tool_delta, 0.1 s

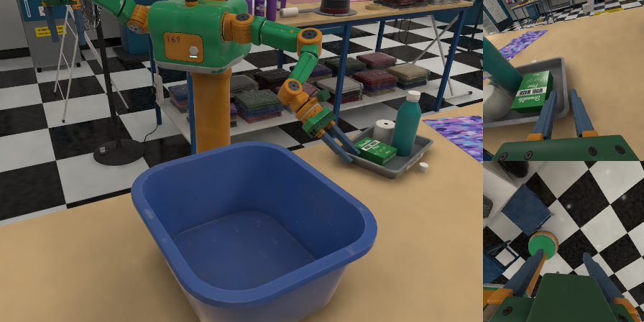R -488 315 1180, 0 100 0, -95 0 31, 80. L 282 528 903, 67 54 -51, -68 16 -72, 26. Camera 553, 0 52 86, 100 -1 0

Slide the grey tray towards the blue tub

R500500500 L500500500500500500474
